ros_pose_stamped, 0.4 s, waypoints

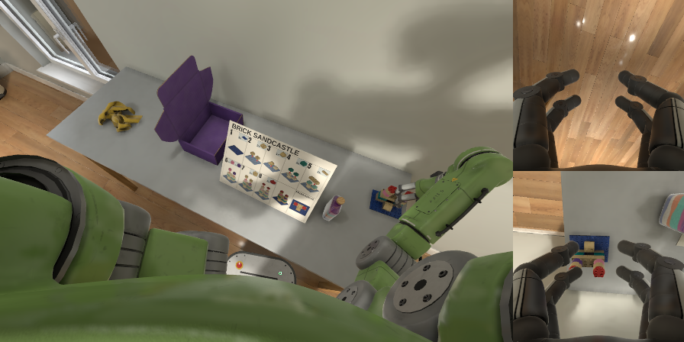R 398 -451 217, 1 -1 -100, 16 99 -1, 45, tips 19 -31 147, 18 31 147, -18 31 147, -18 -30 147. L 36 505 221, 0 0 -100, -100 0 0, 46, tips 18 31 147, 18 -31 147, -18 -31 147, -18 31 147. Base. Camera 93 11 881, 45 8 -89, 17 -98 0
right_pose: {position: {x: 0.3982, y: -0.4506, z: 0.2173}, orientation: {x: 0.079, y: 0.997, z: -0.004, w: 0.003}}
right_gripper: {position: 0.0454}
right_thumb: {thumb_x: 0.0187, thumb_y: -0.0306, thumb_z: 0.1471}
right_index: {index_x: 0.0184, index_y: 0.0308, index_z: 0.1467}
right_middle: {middle_x: -0.0184, middle_y: 0.0310, middle_z: 0.1469}
right_ring: {ring_x: -0.0184, ring_y: -0.0303, ring_z: 0.1469}
left_pose: {position: {x: 0.0363, y: 0.5051, z: 0.2213}, orientation: {x: 0.706, y: -0.708, z: -0.001, w: 0.000}}
left_gripper: {position: 0.0456}
left_thumb: {thumb_x: 0.0184, thumb_y: 0.0308, thumb_z: 0.1465}
left_index: {index_x: 0.0184, index_y: -0.0308, index_z: 0.1466}
left_middle: {middle_x: -0.0184, middle_y: -0.0308, middle_z: 0.1466}
left_ring: {ring_x: -0.0184, ring_y: 0.0309, ring_z: 0.1466}
base: {forward: 0.0000, left: 0.0000, turn_left: 0.000}

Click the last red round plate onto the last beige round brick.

right_pose: {position: {x: 0.3978, y: -0.4506, z: 0.2158}, orientation: {x: 0.079, y: 0.997, z: -0.002, w: -0.001}}
right_gripper: {position: 0.0459}
right_thumb: {thumb_x: 0.0187, thumb_y: -0.0305, thumb_z: 0.1471}
right_index: {index_x: 0.0184, index_y: 0.0311, index_z: 0.1470}
right_middle: {middle_x: -0.0184, middle_y: 0.0314, middle_z: 0.1470}
right_ring: {ring_x: -0.0184, ring_y: -0.0306, ring_z: 0.1469}
left_pose: {position: {x: 0.0366, y: 0.5050, z: 0.2213}, orientation: {x: 0.706, y: -0.708, z: -0.001, w: 0.000}}
left_gripper: {position: 0.0459}
left_thumb: {thumb_x: 0.0184, thumb_y: 0.0305, thumb_z: 0.1461}
left_index: {index_x: 0.0184, index_y: -0.0311, index_z: 0.1466}
left_middle: {middle_x: -0.0184, middle_y: -0.0311, middle_z: 0.1466}
left_ring: {ring_x: -0.0184, ring_y: 0.0312, ring_z: 0.1466}
base: {forward: 0.0001, left: -0.0001, turn_left: 0.000}
